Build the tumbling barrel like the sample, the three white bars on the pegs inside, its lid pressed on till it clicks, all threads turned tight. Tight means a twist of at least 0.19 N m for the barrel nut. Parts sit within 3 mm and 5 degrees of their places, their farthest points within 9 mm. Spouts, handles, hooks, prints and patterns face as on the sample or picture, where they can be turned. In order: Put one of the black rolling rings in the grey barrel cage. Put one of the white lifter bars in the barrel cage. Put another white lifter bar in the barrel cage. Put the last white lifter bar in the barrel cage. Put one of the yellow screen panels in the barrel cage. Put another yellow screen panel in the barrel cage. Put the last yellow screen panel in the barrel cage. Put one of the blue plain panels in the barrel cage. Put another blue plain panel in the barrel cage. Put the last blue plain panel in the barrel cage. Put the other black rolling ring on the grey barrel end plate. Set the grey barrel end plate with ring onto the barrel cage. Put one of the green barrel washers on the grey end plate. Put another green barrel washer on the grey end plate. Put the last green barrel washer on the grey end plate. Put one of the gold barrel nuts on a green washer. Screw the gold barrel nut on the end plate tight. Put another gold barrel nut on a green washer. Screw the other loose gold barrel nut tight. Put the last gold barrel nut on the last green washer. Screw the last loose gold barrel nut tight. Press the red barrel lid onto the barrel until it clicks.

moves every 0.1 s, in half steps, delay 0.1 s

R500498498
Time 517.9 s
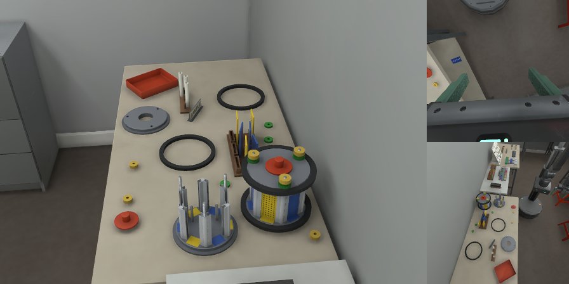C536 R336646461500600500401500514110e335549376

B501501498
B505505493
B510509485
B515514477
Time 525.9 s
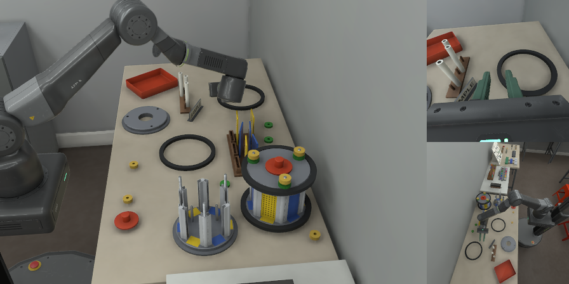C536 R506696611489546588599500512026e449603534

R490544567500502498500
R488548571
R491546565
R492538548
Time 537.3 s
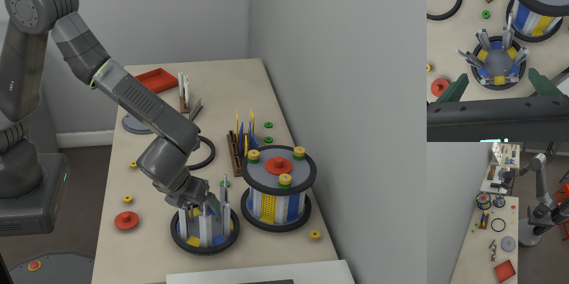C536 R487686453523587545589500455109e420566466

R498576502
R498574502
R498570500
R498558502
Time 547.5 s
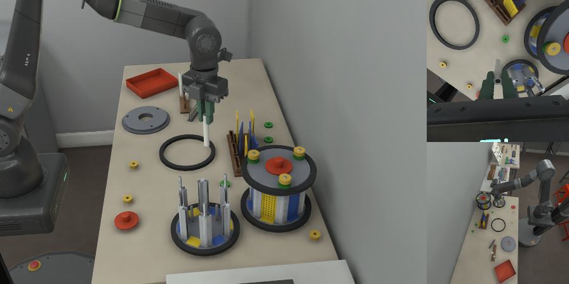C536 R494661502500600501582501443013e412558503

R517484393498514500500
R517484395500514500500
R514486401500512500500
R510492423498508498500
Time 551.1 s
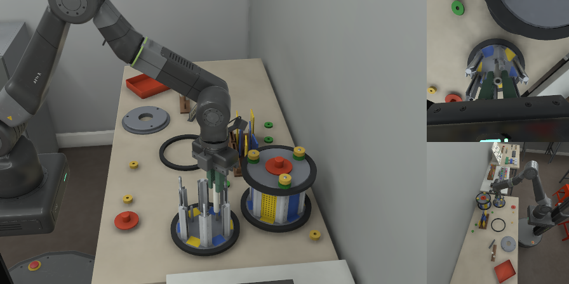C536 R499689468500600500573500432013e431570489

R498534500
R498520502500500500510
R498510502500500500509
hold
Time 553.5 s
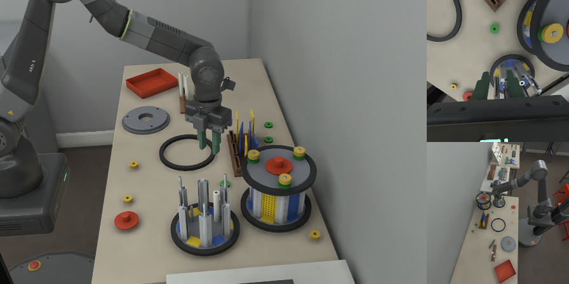C536 R496675491500600500583500445030e420562500

R481506607502478500500
R481506607502478500500
R481508607502478500500
R481508607500478500500
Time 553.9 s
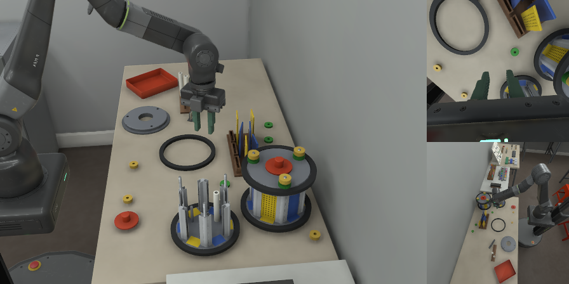C536 R492676518500600500592500460030e417562511

R481508607500478500500
R479508607502480500500
R479508605502480500500
R481508605500478500500
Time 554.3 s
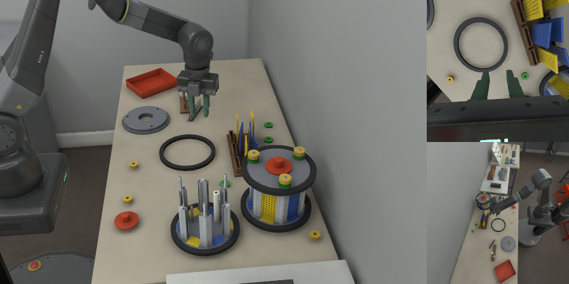C536 R488678542500600500597500476030e416564521

R481510607500478500500
R481510607502478500500
R481510605502478500500
R481510605502480500500
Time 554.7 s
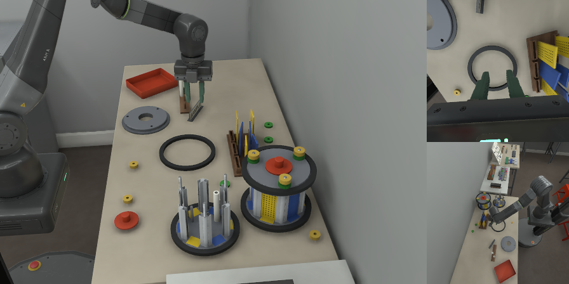C536 R484681565500600499600500493030e415569533

R481510605502480500500
R481510605500478500500
R481512605500478500500
R481512605502478500500
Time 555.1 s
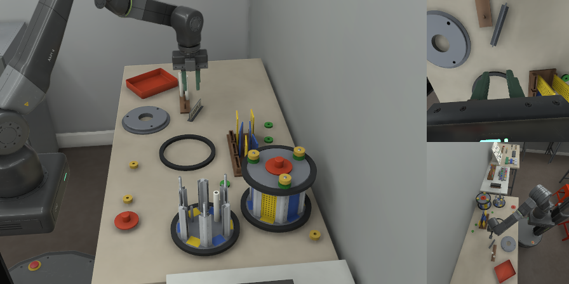C536 R480683589500600499600500509030e415575546

R481512603502478500500
R481514603502480500500
R482514601500480500500
R482514595500480500500
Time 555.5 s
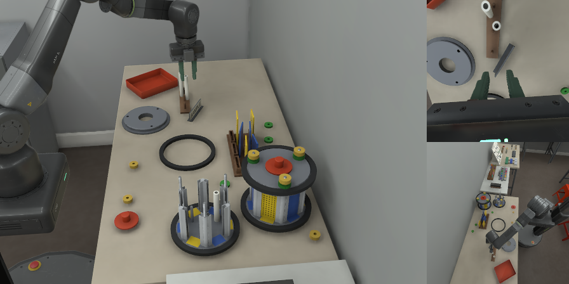C536 R476687612500600500597500525030e414585559

R486514575502484500500
R490512549502490500500
R494506522
hold
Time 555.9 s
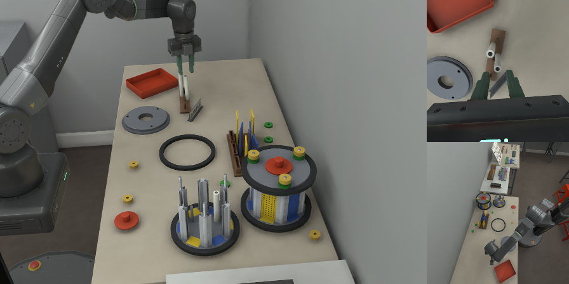C536 R474690628500600499593501536030e413596568

R498496498
hold
hold
hold
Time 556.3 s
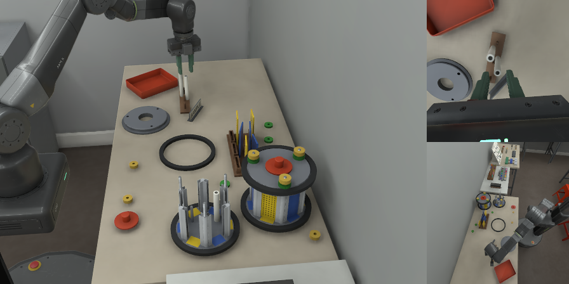C536 R473690630500600500593501536030e413596569

R498498496
hold
R498496496
hold
hold
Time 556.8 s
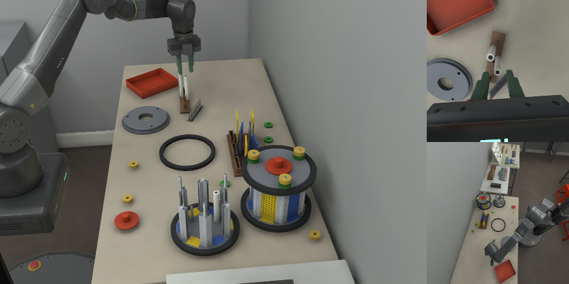C536 R473690630500600500593500536030e413596569

hold
R498512498500498498500
R498528498
R498538498
R498536496500500500470
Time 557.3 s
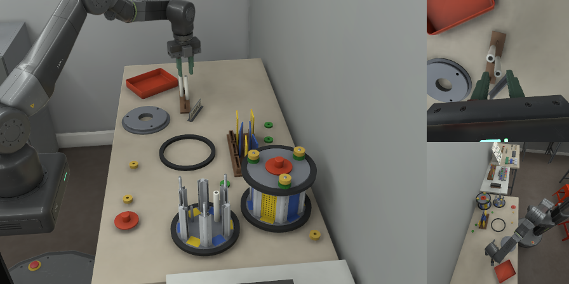C536 R473692630500600500593500537030e413597569

R498524496
R498508498
hold
R498498498
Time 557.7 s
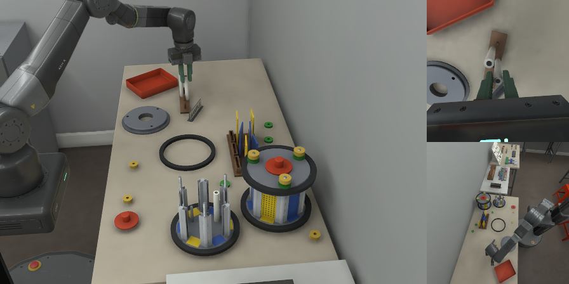C536 R473699629500600500593500537013e414599570

hold
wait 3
R498474498
R498448496
R499434486
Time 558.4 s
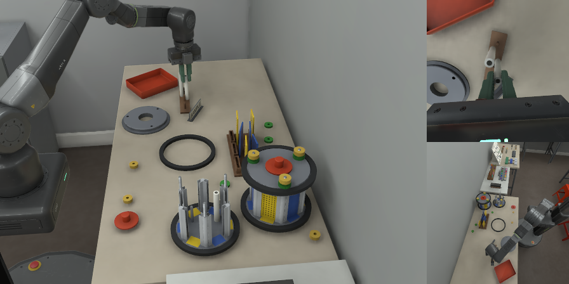C536 R473697629500600500593500537012e414598570

R501438468500498500500
R503450436500494500500
R503460410500492500500
R505466394500492500500
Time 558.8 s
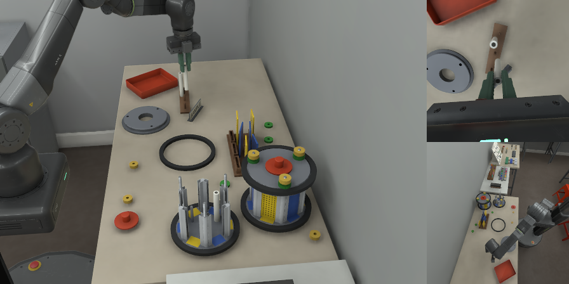C536 R474685622500600500592500539012e412589563

R505470392500490500500
R505474392500490500500
R505474392500492500500
R505474390498492500500
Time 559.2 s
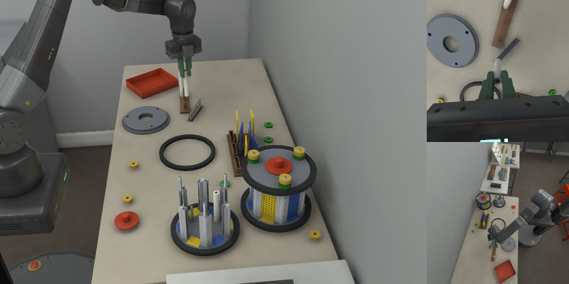C536 R475679599500600501589499546012e411575549

R505476390498490500500
R505476390500490500500
R505476390500492500500
R505476390498492500500
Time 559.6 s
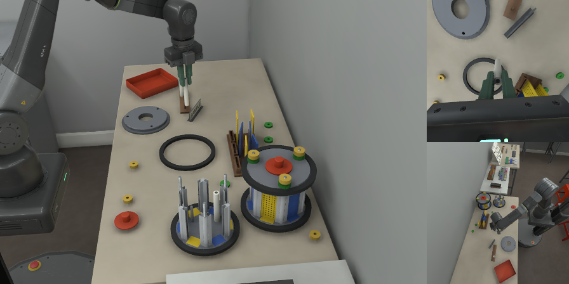C536 R477673575501600501586499552012e409566535

R505478392498490500500
R505478392500490500500
R505478390500492500500
R505478390498492500500
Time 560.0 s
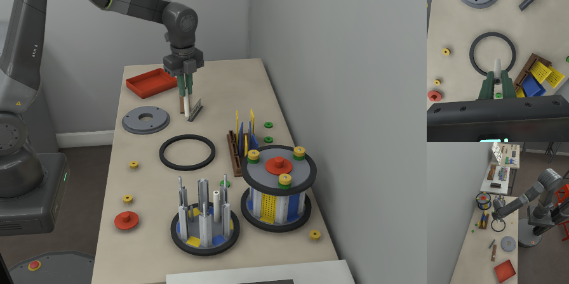C536 R478669552500600501582499558012e406559522

R505480390498490500500
R505480390500490500500
R505480390500492500500
R505480390498492500500
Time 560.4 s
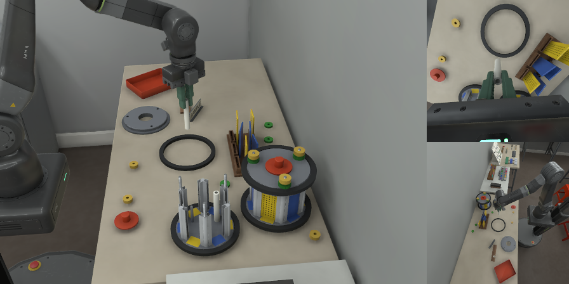C536 R480665528500600501577499563012e403555511

R505482390498490500500
R505482392498490500500
R507482392498492500500
R507482390498492500500
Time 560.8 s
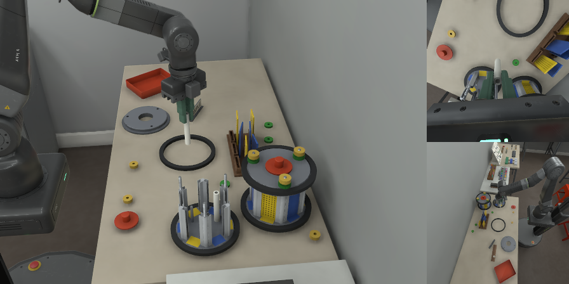C536 R481661504500600501573499569012e402554502

R505484390500490500500
R505486394500490500500
R504488400498492500500
R503492420498494500500
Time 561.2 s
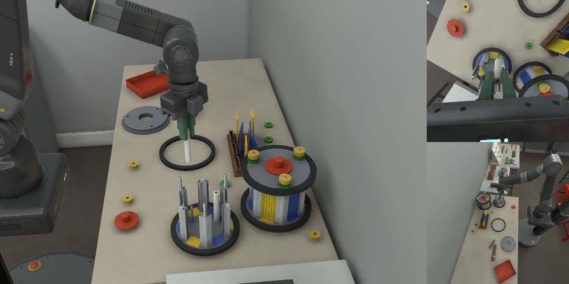C536 R483657480500600501568499574012e403553494

R502498446
R500500474498498500500
hold
hold
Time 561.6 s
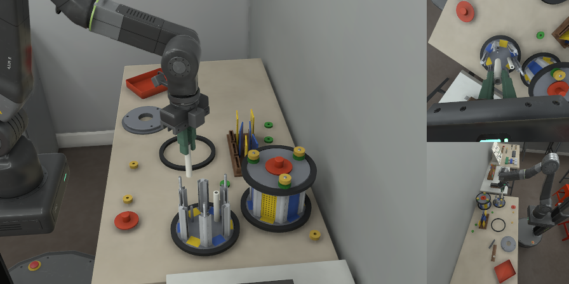C536 R483657467500600500565500576012e405554489

hold
hold
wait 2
R498500504
hold
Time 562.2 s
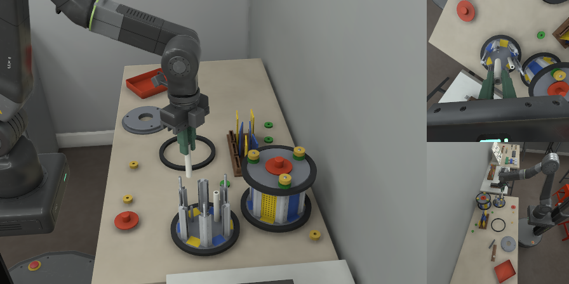C536 R483657467500600500565500576012e405554489

hold
hold
R498518500
R498538498
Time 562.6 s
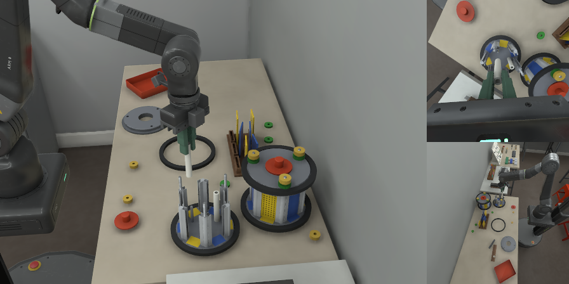C536 R483657468500600500565500576012e405554490

R498560498
R498572500
R498576500
R498568500
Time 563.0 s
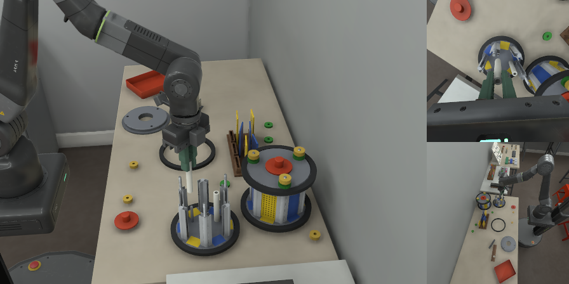C536 R483672467500600500565500576012e411557489

R498552500
R498534502
R498522502
R498516502
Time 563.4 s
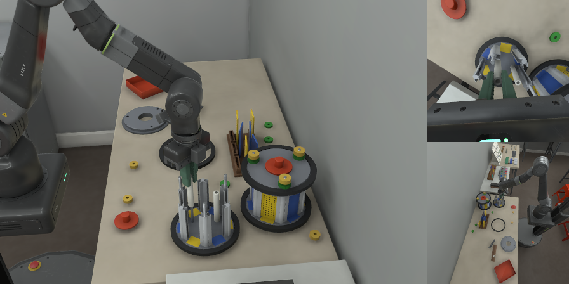C536 R483682467500600500565500576012e418561488

R498508500
R498502500
hold
hold
R498516500
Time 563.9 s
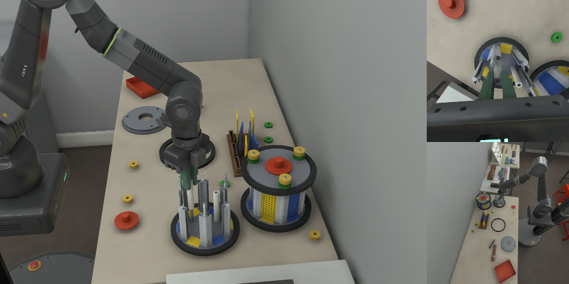C536 R483684467500600500565500576012e419562488

R498536500
R498548500
R498546502
R498536502
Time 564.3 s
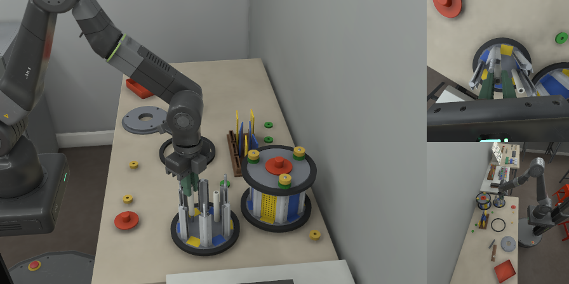C536 R484691467500600500565500576012e423565488

R498520500500500498510
R498508500
R498502500
hold
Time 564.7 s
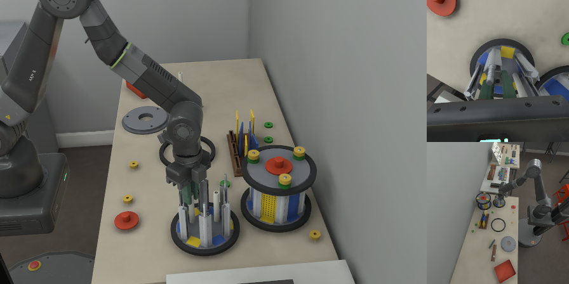C536 R483696467501600500565499576012e427567488

hold
hold
hold
hold
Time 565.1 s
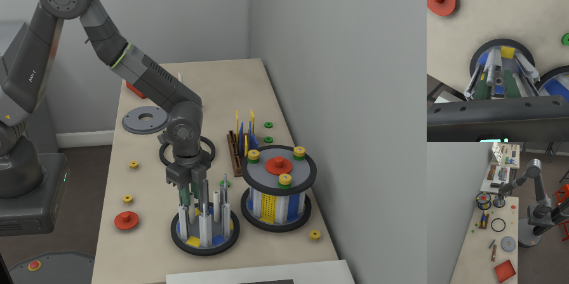C536 R483697467501600500565499576022e427567488

hold
hold
hold
hold
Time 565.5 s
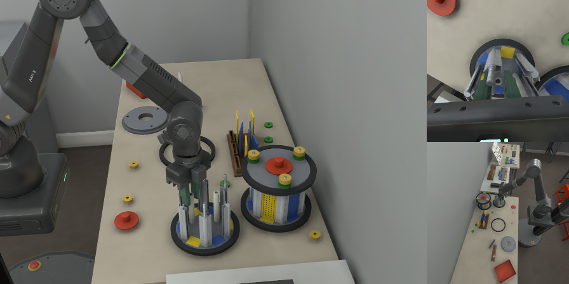C536 R483697467501600500565499576022e427567488

hold
hold
hold
hold
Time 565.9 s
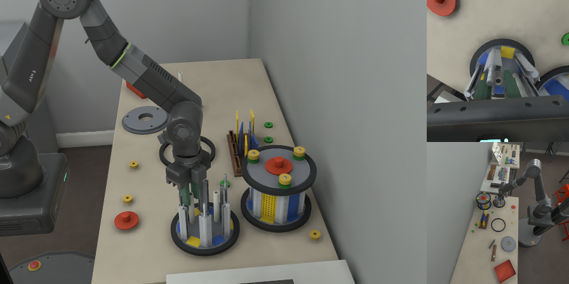C536 R483697467501600500565499576022e427567488

R498476502
R498450502
R498424500
R498412502500500500507
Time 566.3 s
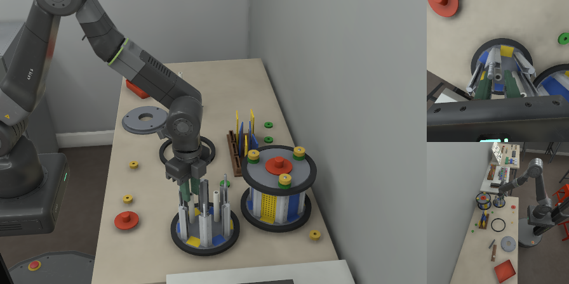C536 R483693467501600500565499576022e423565488

R497424514
R495446532500502502500
R495470562500506502500
R491488588500508500500
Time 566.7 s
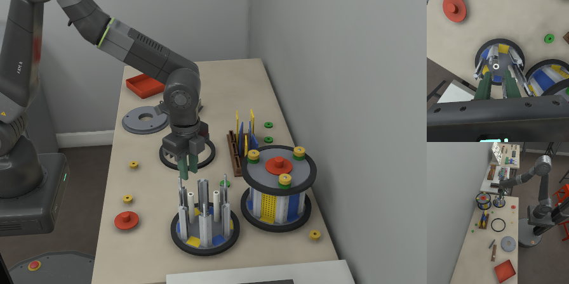C536 R483676470501600500566500575022e414559490

R488498601500508500500
R487500605502508500500
R487504605502508500500
R489504605500508500500
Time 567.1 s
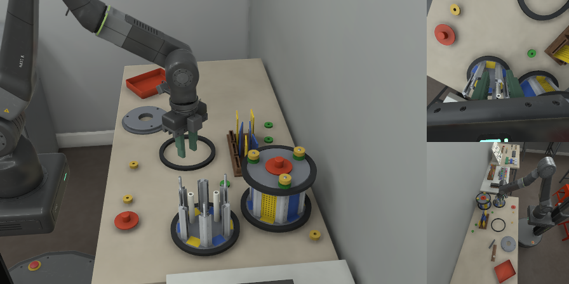C536 R481675491500600500570500571029e410557499

R489504605500508500500
R487506605502510500500
R487506605502510500500
R489506605502508498500
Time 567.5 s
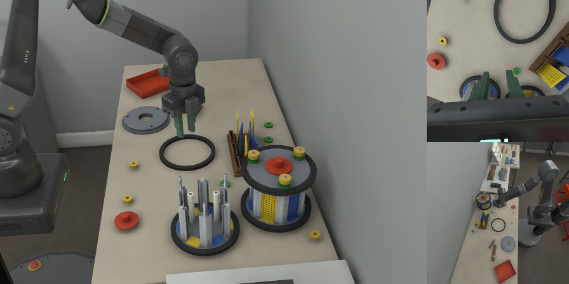C536 R479676515500600500575500566029e409557508

R489508603502508498500
R489508603502508500500
R489508603500508500500
R489508605500508500500
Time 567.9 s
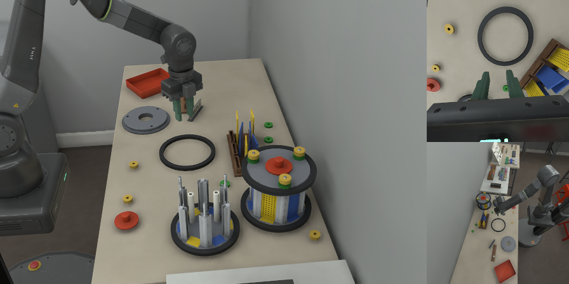C536 R477678538500600500579500561029e409559518

R487508605502508500500
R487508603502508500500
R488508601502510500500
R489510603502510500500
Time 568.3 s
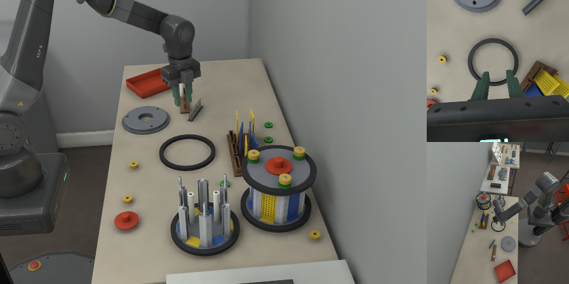C536 R475680561500600500583500556029e409564530

R489510603500508500500
R487510603500508500500
R488510601502508500500
R490510601502508500500
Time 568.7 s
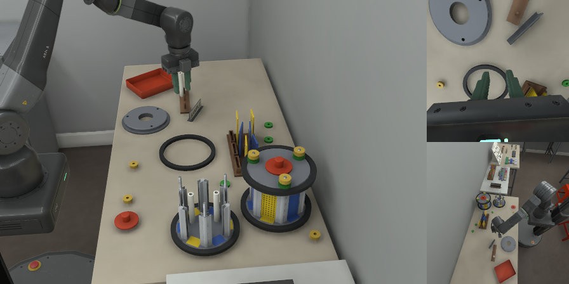C536 R473682585500600499587500550029e410570542

R490510601502508500500
R487510603502508498500
R487512603502508498500
R490512601500508500500
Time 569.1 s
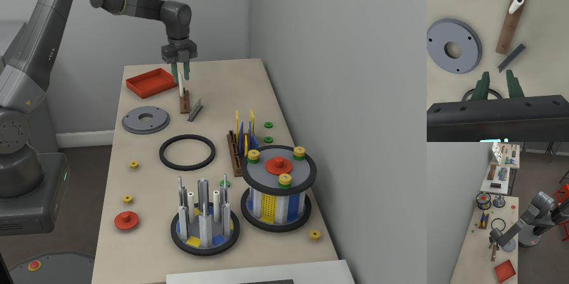C536 R471685607500600500590500545029e410579555

R490514599500508500500
R490514594502508500500
R490512571502506500500
R494510546502504500500
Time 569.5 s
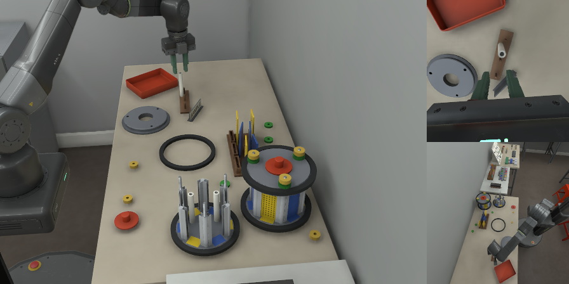C536 R469688630500600500592500539029e410593568

R496506522
hold
hold
hold
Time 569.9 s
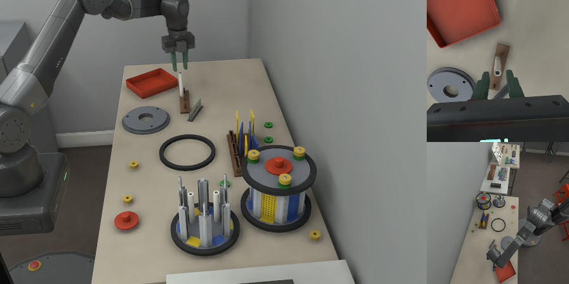C536 R468690636500600500593500537029e410598572

hold
hold
R500496496
hold
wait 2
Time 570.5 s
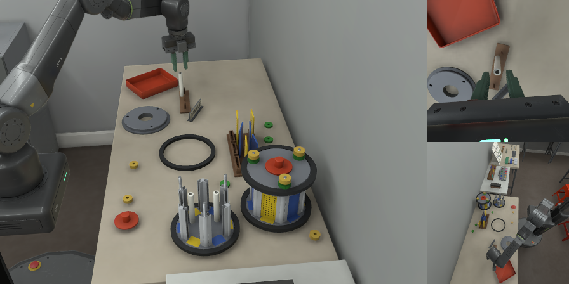C536 R468690636500600500593500537029e410597571

R498512498
R496526498
R496536498
R498536498500502500470
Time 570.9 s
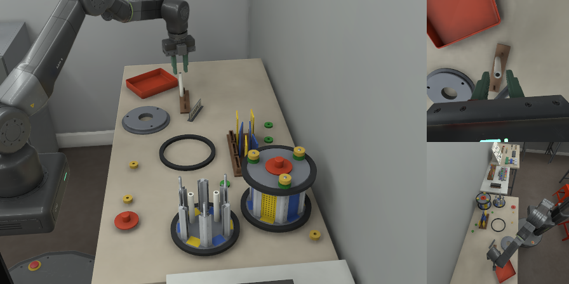C536 R468693636500600500593500537029e411599572

R498524498
R498508498
hold
hold
